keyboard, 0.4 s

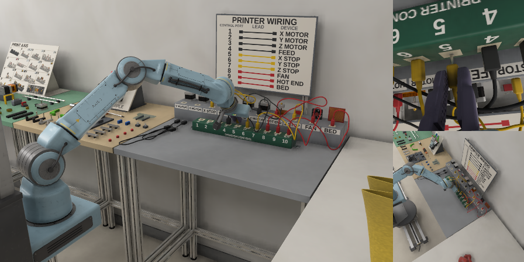R 151 496 1495, 35 75 56, -86 2 51, 12. Base. Camera 1419, 0 34 94, 100 1 0

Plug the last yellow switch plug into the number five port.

> f14 x12
